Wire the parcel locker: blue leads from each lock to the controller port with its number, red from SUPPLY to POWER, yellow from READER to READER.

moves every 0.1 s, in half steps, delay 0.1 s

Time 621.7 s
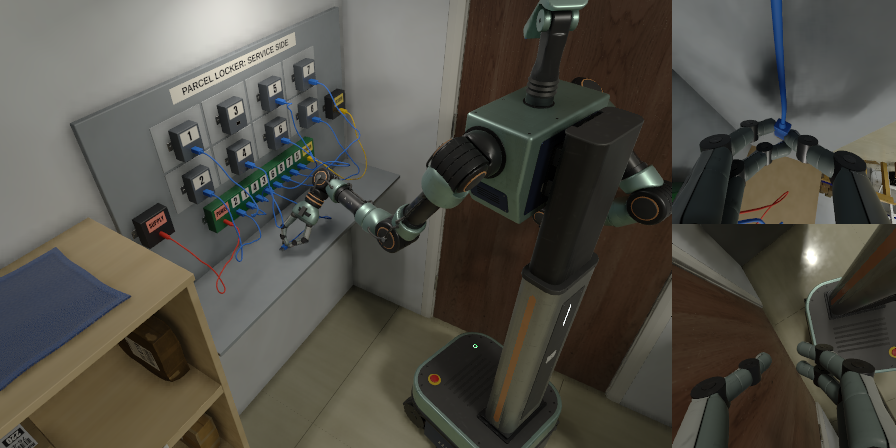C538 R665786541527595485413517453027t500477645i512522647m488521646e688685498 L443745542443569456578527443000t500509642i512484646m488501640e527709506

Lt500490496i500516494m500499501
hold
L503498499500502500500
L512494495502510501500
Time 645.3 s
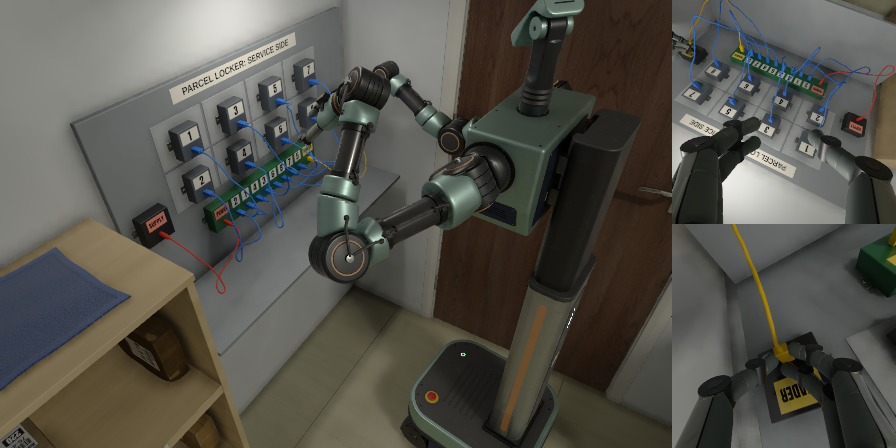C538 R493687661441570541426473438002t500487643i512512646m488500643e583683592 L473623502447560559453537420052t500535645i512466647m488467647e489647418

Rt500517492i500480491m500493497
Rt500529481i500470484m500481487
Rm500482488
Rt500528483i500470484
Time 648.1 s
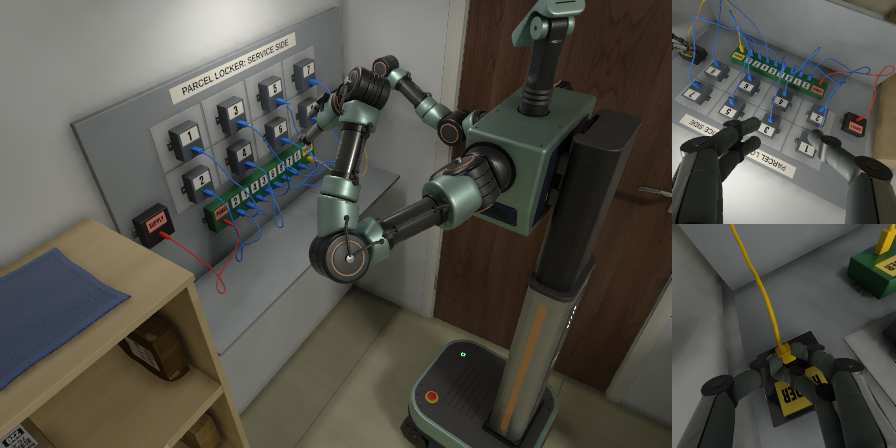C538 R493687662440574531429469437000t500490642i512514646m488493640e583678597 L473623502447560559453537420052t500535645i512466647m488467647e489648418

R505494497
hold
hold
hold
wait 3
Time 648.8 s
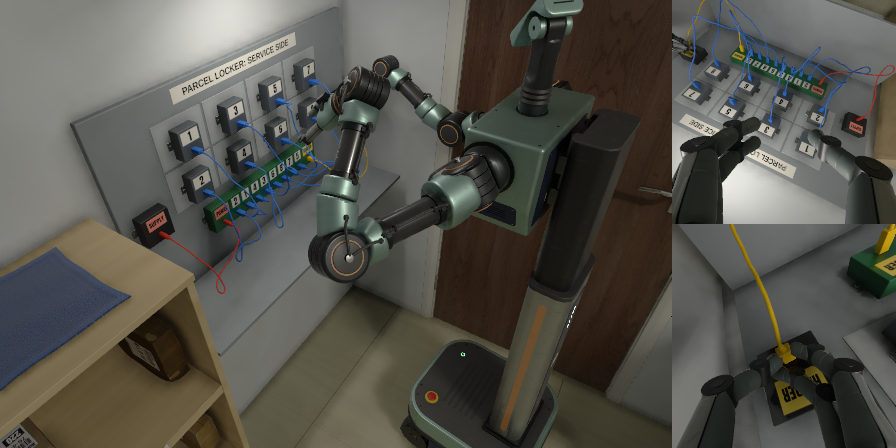C538 R493687662440573531429469437000t500490642i512514646m488493640e583679597 L473623502447560559453537420052t500535645i512466647m488467647e489647417

R508494496
hold
hold
R510496495
hold
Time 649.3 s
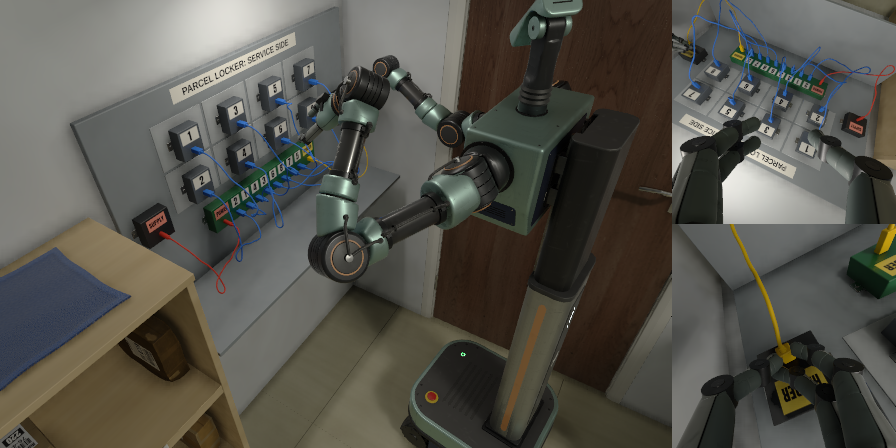C538 R493687662440573531429469437000t500490642i512514647m488493640e583679597 L473623503447560559453537420052t500535645i512466647m488467647e489647417

hold
R508494496
hold
Rt500527483i500469484m500487491
hold
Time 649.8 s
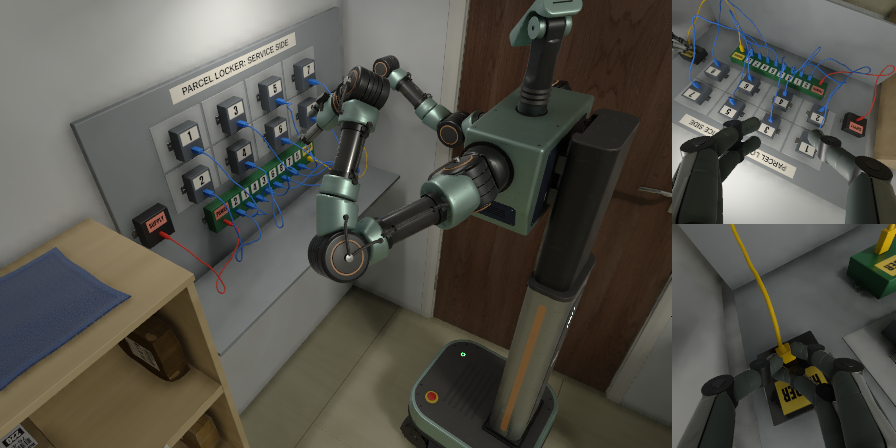C538 R493687662440573531429469437000t500490642i512514647m488493640e583679597 L473623502447560559453537420052t500535645i512466647m488467647e489647417

hold
R502498501
R499498504t500521488i500476489m500490494
Rt500507497i500491497m500496498
Rt500499500i500501500m500501500
R501498503t500498500i500502500m500502500
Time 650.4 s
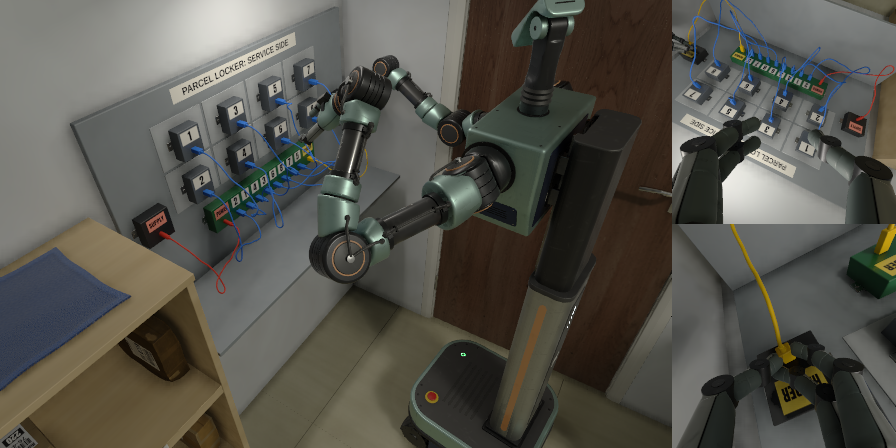C538 R493687662440573531429469437000t500490643i512514647m488493641e583678597 L474623502447560559453537420052t500535645i512466647m488467647e489647417

R502498501t500498500i500504500m500503500
R504498499t500497500i500504500m500504500
Rt500492501i500507499m500520503
R508496494t500492502i500504500m500522505
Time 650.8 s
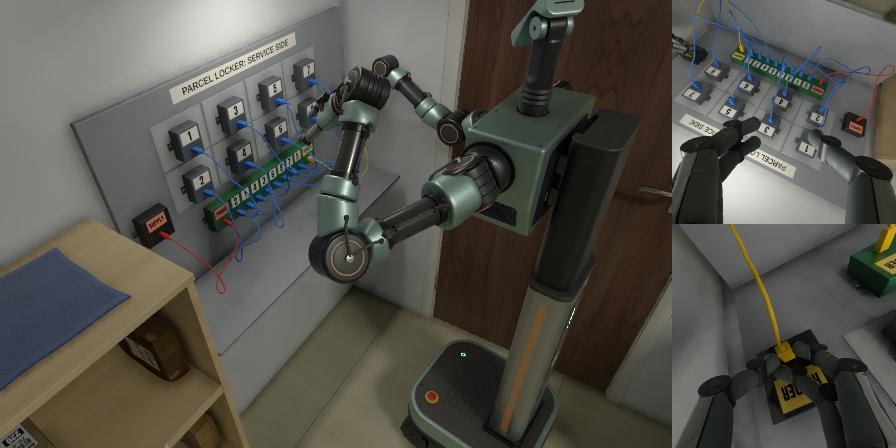C538 R493687662440573531429469437003t500487643i512518647m488496641e583678597 L473623502447560559453537420052t500535645i512466647m488467647e489647418

R511490493m500520505
R515484492t500496502m500512503
R518480489t500498501
R526474483504502501500m500504501
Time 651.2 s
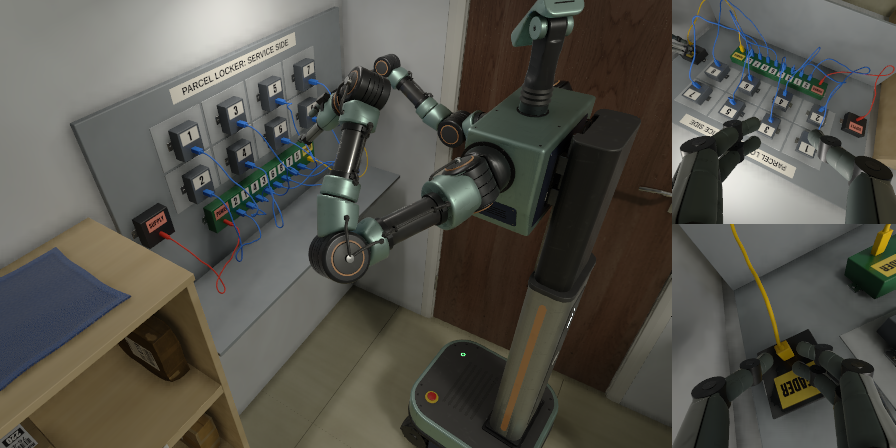C538 R495685661440573531429469437024t500479645i512522647m488518646e583679597 L473623502447560559453537420052t500535645i512466647m488467647e489647417

R533470477506504502500t500499500
R542470469510506501500
R550474462512506502500t500496500i500503500m500504500
R565486454506504500500t500488500i500512500m500512500
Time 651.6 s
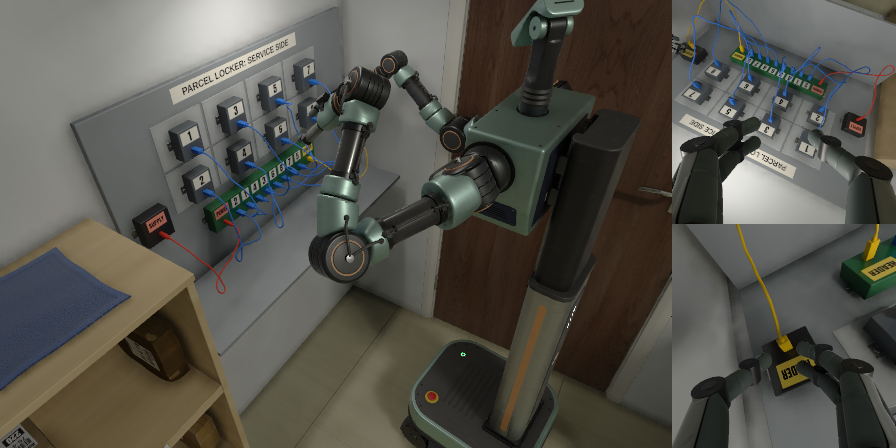C538 R501680657440571536428471437027t500478645i512522647m488521647e585684594 L473623502447560559453537420052t500535645i512466647m488467647e489647417

R580500448501502498500t500488500m500512500
R584520448496502494500
R584536448494500492500
R582548449492500491500
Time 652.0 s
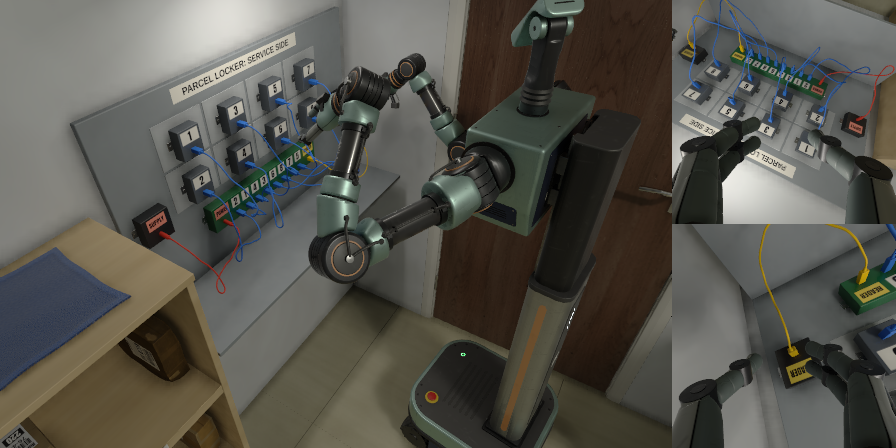C538 R515679647441571539426473438049t500466645i512532647m488532647e592695589 L473623502447560559453537420052t500535645i512466647m488467647e489647418

R577556451493500489500
R575560451491498489500
R570560451491498489500
R570562451492498487500
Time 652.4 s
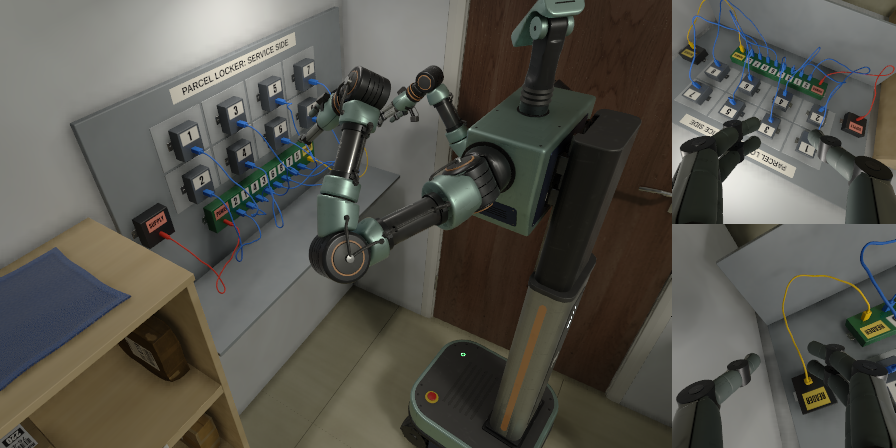C538 R531691636446577535425475439052t500465645i512534647m488533647e604705583 L473623502447560559453537420052t500535645i512466647m488467647e489647418

R571566450492500487500
R569564451492500487500
R567562450492498487500
R556552457494498487500
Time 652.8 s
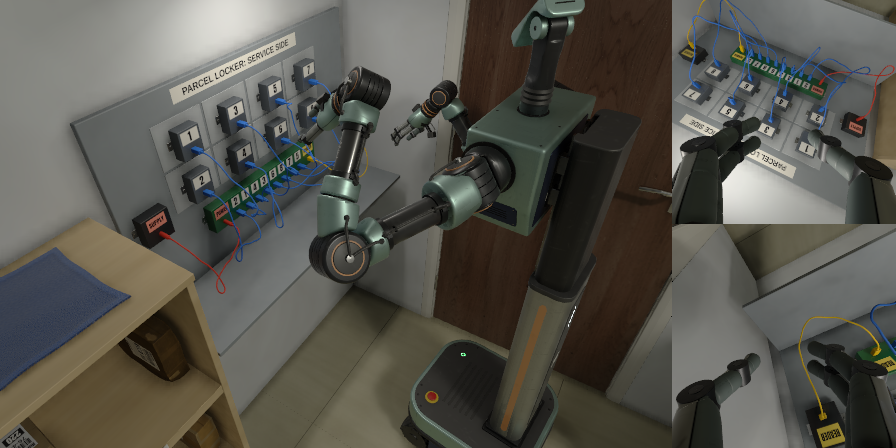C538 R545704626453583531423478440052t500465645i512534647m488533647e618713576 L473623502447560559453537420052t500535645i512466647m488467647e489647418

R542538469497500491500
R521520486497500495500
hold
R502500501
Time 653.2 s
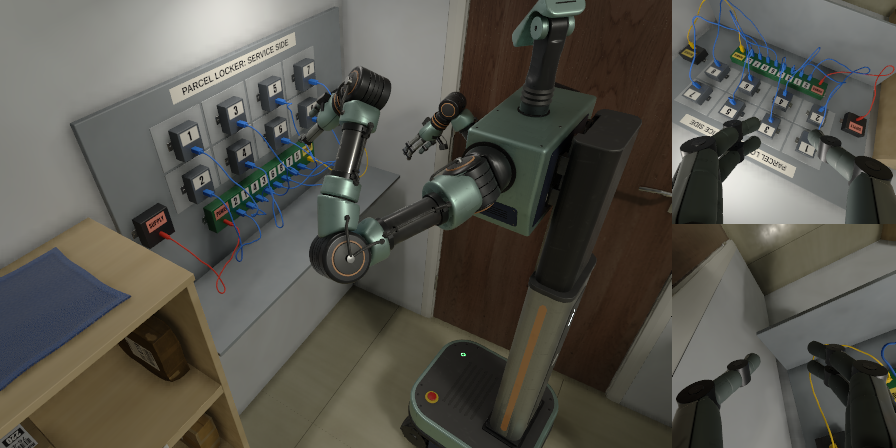C538 R554712619458586528422482440052t500465645i512534647m488533647e626716570 L473623502447560559453537420052t500535645i512466647m488467647e489648418

hold
hold
hold
hold
